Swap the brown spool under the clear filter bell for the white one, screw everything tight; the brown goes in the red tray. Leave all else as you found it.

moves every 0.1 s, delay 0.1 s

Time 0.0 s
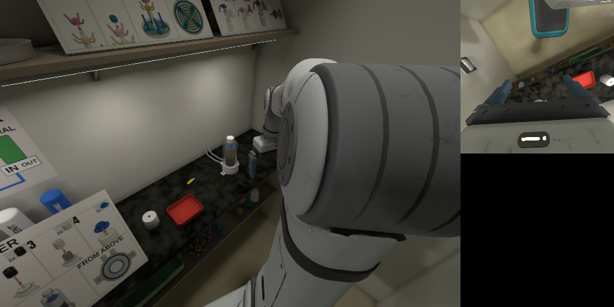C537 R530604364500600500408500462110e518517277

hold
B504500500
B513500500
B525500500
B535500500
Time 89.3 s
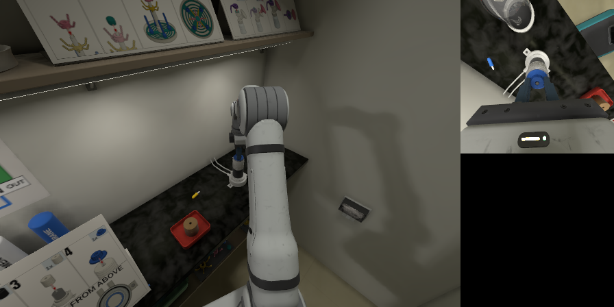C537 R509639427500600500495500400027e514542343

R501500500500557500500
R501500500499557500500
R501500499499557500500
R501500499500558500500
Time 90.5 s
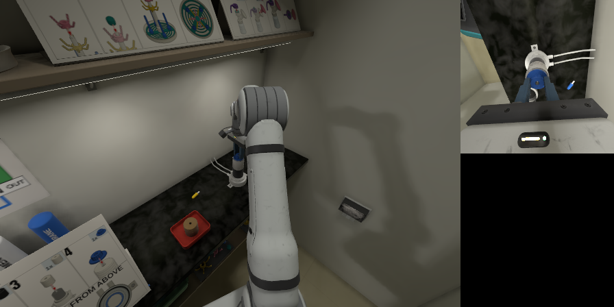C537 R509639427500600500445500584027e514542342

R500500500500557501500
R500500500500557501500
R500500500500558500500
R500500500500558500500
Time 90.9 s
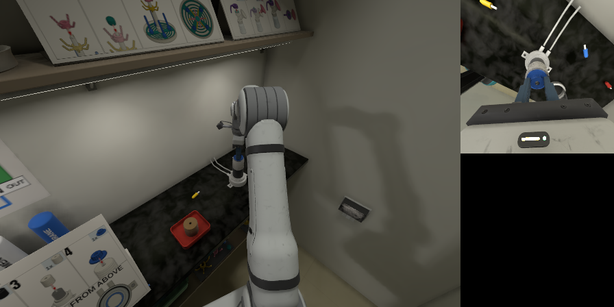C537 R509639427500600500525500597027e514542343

R500500500500557500500
R500500500500557500500
R500500500500554500510
R500500500500535500509
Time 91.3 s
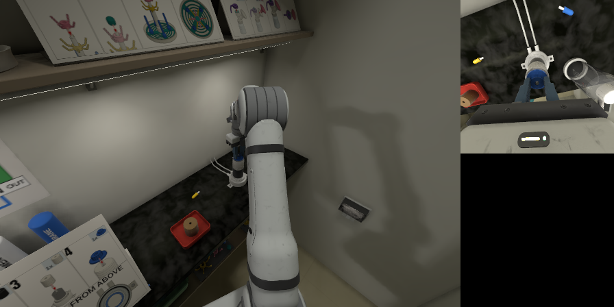C537 R509639427500600500588500547027e514542343

R500500500500509500500
R500500500500479500500
R500500500500456500500
R500500500500445500500
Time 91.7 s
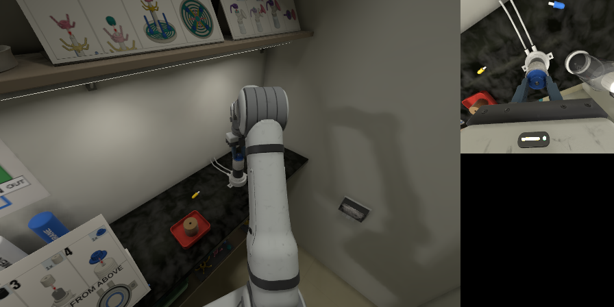C537 R509639427500600500588500548036e514542343

R500500499500443500500
R500500499500442500500
R500499500500442500500
R500499500500443500500
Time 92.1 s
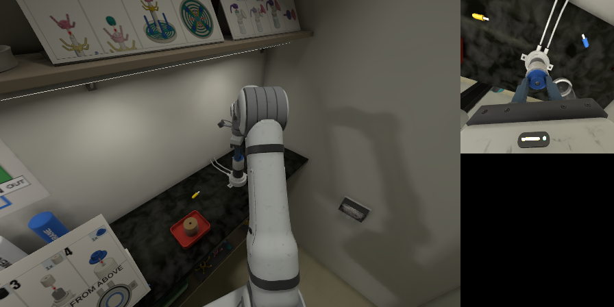C537 R509640427500600500524500597036e514542343

R501500500500443500500
R501500500500443500500
R500500500500443500500
R500500500500443500500
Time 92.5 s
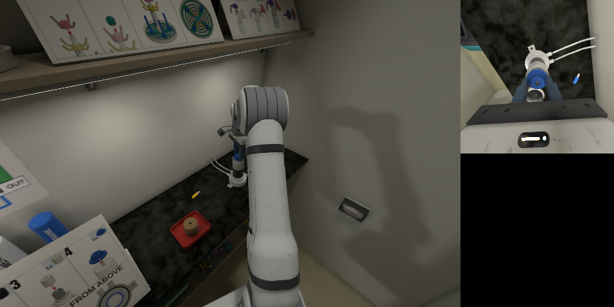C537 R509639427500600500444500583036e514542343

R500500500500443500500
R500499500500443500500
R500499499500442500500
R500500499500442500500
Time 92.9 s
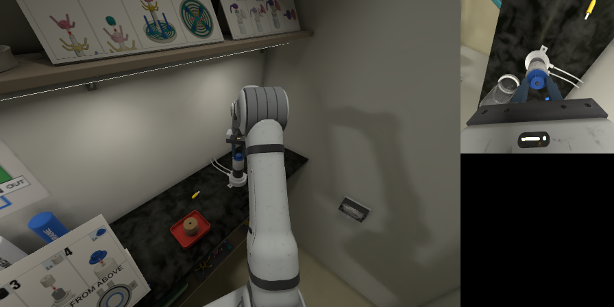C537 R509639427500600500401500515036e514542343

R500500500500443500500
R500500500500443500500
R500500500500443500500
R500500500501443500500
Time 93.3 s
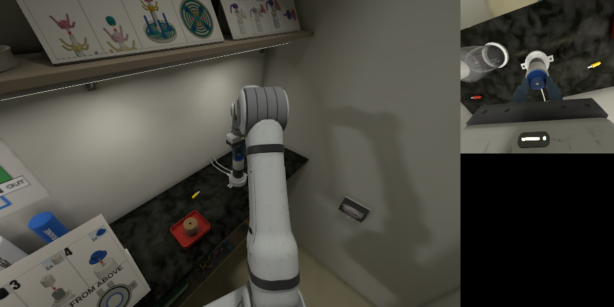C537 R509640427500600500423500436036e514542343

R500499500501443500500
R500499500500443500500
R500500500500443500500
R500500500500442500500
